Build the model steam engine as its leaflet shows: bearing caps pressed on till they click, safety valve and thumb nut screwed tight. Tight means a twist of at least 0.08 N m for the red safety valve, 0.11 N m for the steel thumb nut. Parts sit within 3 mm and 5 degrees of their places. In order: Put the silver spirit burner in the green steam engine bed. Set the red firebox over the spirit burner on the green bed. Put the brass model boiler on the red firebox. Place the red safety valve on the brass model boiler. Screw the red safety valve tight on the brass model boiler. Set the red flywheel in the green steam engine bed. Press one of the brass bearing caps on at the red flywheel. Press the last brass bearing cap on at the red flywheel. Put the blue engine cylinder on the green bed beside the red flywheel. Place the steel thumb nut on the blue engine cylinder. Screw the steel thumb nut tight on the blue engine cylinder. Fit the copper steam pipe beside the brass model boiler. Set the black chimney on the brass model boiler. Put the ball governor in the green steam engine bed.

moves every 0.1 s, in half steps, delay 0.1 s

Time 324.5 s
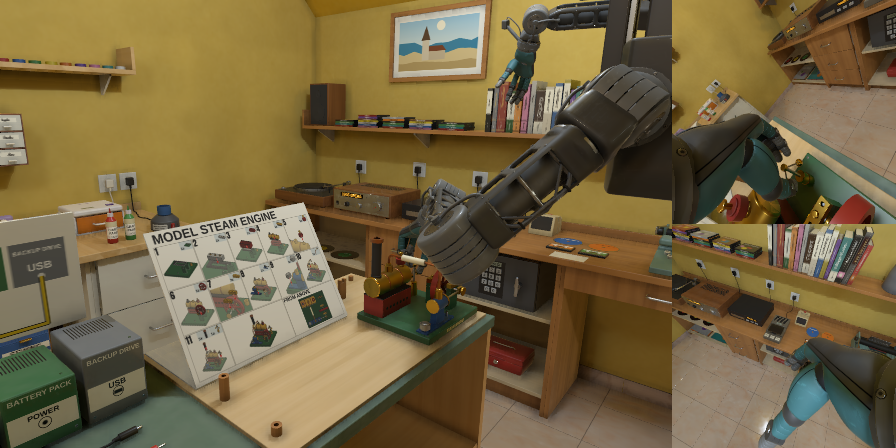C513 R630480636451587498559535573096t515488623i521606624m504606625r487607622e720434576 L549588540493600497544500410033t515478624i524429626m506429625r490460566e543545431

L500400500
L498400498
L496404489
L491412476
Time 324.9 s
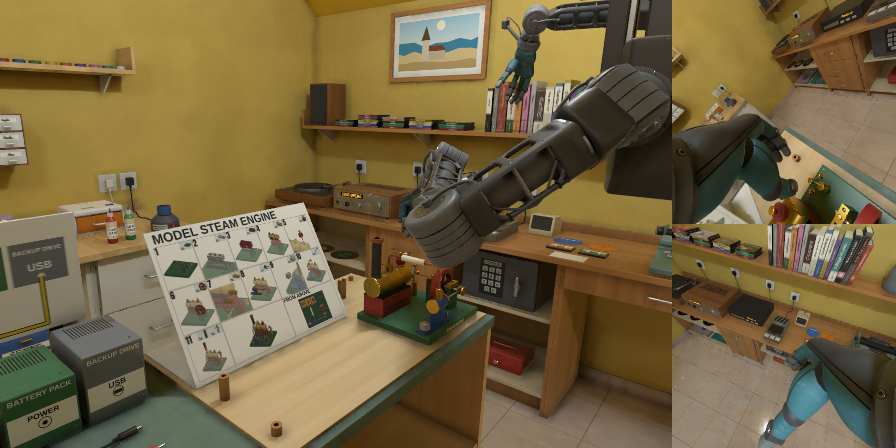C513 R630480636451587498559535573096t515488623i521606624m504606625r487607622e720434576 L549566540493600497544500410033t515478624i524429626m506429625r490460566e538539434

L476440448
L465470423
L460488408
L460490408
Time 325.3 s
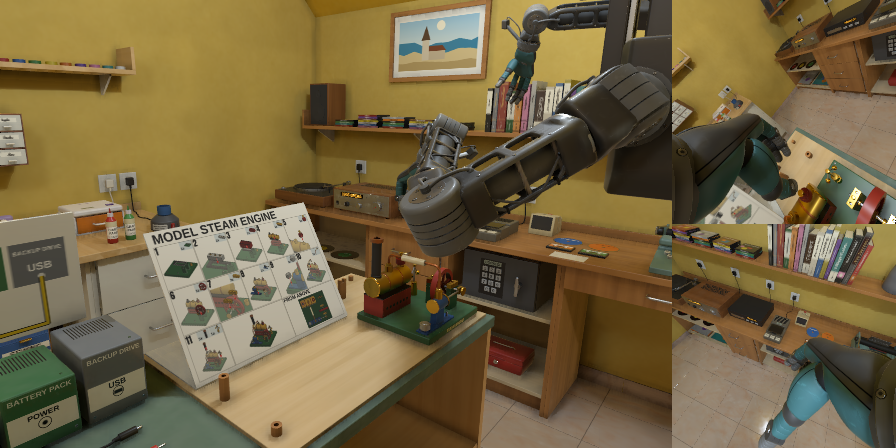C513 R630480636451587498559535573096t515488623i521606624m504606625r487607622e720434576 L543556527493600497544500410033t515478624i524429626m506429625r490460566e536532419

L458490407e509432388
L458490407
L458488409
L461490414500498500500
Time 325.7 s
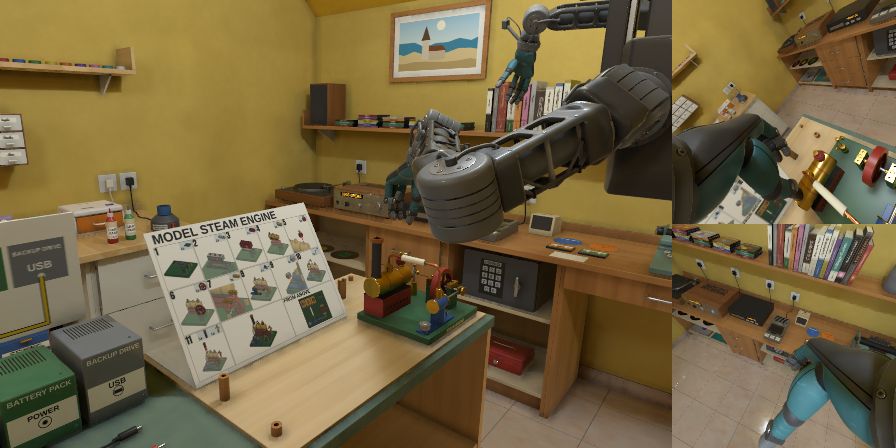C513 R630480636451587498559535573096t515488623i521606624m504606625r487607622e720434576 L534553508493600496544500410033t515478624i524429626m506429625r490460566e539515395

L465490423
L472492437
L485496466
L494500489
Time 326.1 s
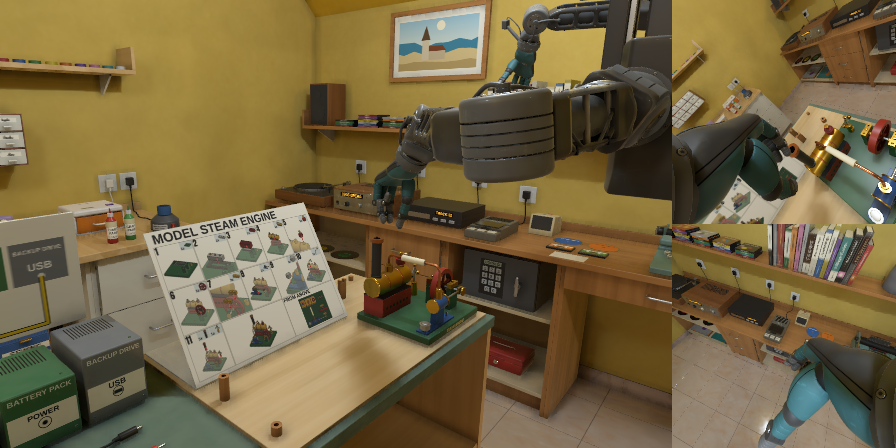C513 R630480636451587498559535573096t515488623i521606624m504606625r487607622e720434576 L527552493493600496544500410033t515478624i524429626m506429625r490460566e545497382

hold
L500500500
hold
hold
